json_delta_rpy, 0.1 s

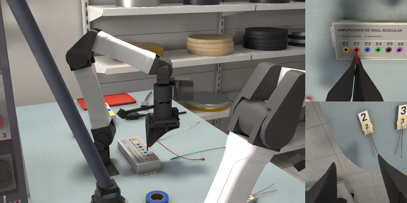R 400 -293 119, 3 1 -100, 5 100 2, 75. L 200 219 79, -1 0 -100, 20 98 0, 4. Camera -186 -712 557, 37 87 -32, 92 -40 0

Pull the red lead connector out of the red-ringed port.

{"left": {"position": {"x": 1.1, "y": -0.6, "z": 2.4}, "rotation": {"roll": 0.1, "pitch": 0.1, "yaw": 0.1}, "grip": 0.00}}
